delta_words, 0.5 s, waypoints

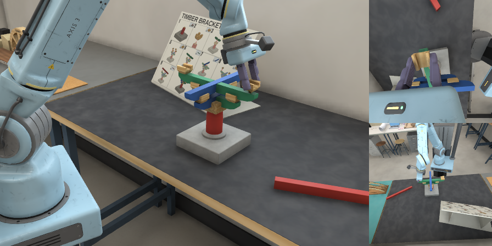R 151 317 843, 28 93 -25, -68 1 -74, 30. Base. Camera 1352, 0 45 90, 100 0 0

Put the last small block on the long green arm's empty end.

R down 6 close 6 B500500500
